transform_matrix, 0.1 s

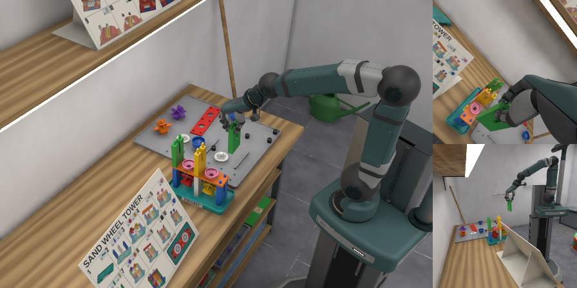R 188 -412 379, -6 -2 -100, 34 -94 0, 13, tips 15 33 124, 21 60 125, 4 61 125. Base. Camera 1018 408 1332, -51 -55 -66, -75 66 3
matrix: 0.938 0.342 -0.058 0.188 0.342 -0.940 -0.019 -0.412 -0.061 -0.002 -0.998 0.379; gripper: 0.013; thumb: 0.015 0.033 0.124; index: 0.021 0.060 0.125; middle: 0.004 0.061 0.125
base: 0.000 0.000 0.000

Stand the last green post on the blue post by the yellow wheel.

matrix: 0.938 0.341 -0.059 0.186 0.340 -0.940 -0.020 -0.411 -0.062 -0.002 -0.998 0.380; gripper: 0.001; thumb: 0.017 0.053 0.117; index: 0.020 0.046 0.120; middle: 0.005 0.054 0.121
base: 0.027 0.000 0.021
